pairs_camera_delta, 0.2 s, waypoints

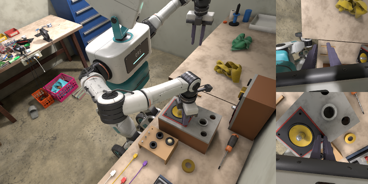R 223 139 822, 13 69 72, 10 71 -70, 8. L 335 -283 989, 12 68 72, 89 25 -39, 31. Base. Camera 853, -12 -69 -72

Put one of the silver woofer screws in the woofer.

R: position x=+0 y=+0 z=+0 rotation rx=+3.6 ry=+19.9 rz=+20.8 grip=-7 | L: position x=+0 y=+0 z=+0 rotation rx=+0.1 ry=+0.0 rz=+0.1 | base forward=+0 left=+0 turn_left=+0.0
